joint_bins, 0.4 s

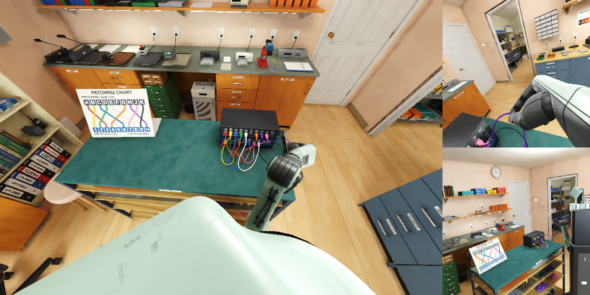R joints -32 9 146 -15 -96 72, 522 248 1120, 41 67 -62, 85 -52 0, 0, tips 21 48 149, 24 62 150, 8 54 76, -14 52 68. Torso joints 633. Base. Head 59 52. Camera 69 65 1606, 32 53 -79, 86 -51 0

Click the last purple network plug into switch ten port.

131 135 123 137 123 130 0 128 128 128 128 128 128 128 128 128 128 128 128 128 128 128 128 128 128
